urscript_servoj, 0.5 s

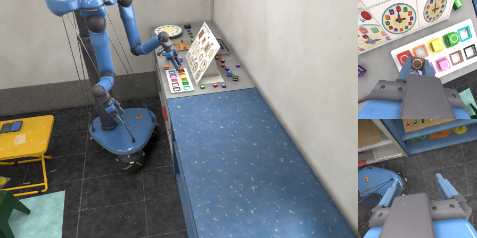R joints 73 -7 120 28 -112 -84, 259 -463 773, 40 16 -90, 38 -93 0, 94. L joints -25 3 124 -7 -102 13, 478 64 851, 43 -6 -90, -15 -99 0, 32. Torso joints 586. Base. Camera 972 -1713 1884, -21 74 -63, 97 24 -4
servoj([1.2687, -0.1275, 2.0962, 0.4892, -1.9621, -1.4635]) # right
rq_move(0) # right
servoj([-0.4277, 0.0529, 2.1656, -0.1251, -1.7797, 0.2184]) # left
rq_move(169) # left
set_torso([0.586])
set_base([0.000, 0.000, 0.0000])

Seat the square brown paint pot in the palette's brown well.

servoj([1.2693, -0.1270, 2.0951, 0.4898, -1.9623, -1.4639]) # right
servoj([-0.7050, 0.2436, 1.9150, -0.3639, -1.8466, 0.7355]) # left
rq_move(194) # left
set_base([0.000, 0.000, 0.0001])
